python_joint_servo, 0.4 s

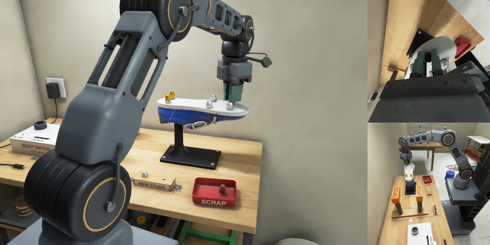R joints 10 33 72 0 75 -150, 586 -98 953, 0 0 -100, -65 -76 0, 15. Torso joints 385. Base. Camera -197 -277 1203, 85 36 -39, 39 -92 -1
arm.servo_j([0.182, 0.575, 1.255, -0.004, 1.314, -2.613])
arm.gripper.move(0.015)
torso.move(0.385)
base.move(0.000, 0.000, 0.000)

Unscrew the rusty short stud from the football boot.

arm.servo_j([0.182, 0.576, 1.255, -0.004, 1.317, -2.610])
arm.gripper.move(0.030)
